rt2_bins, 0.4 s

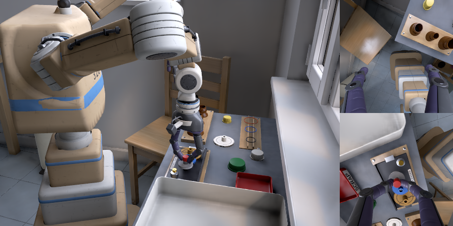R 341 -301 824, 0 0 -100, -68 73 0, 9, tips 0 -12 145, 0 14 145. L 387 135 922, 0 0 -100, 0 -100 0, 126, tips 0 75 146, 0 -74 147. Base. Camera 160 -1008 1311, 17 89 -43, 98 -19 0

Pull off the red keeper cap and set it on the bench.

0 128 128 143 128 128 128 255 128 128 128 128 128 128 128 128 128 128 128 128 0 128 128 128 128 128 128 128 128 128
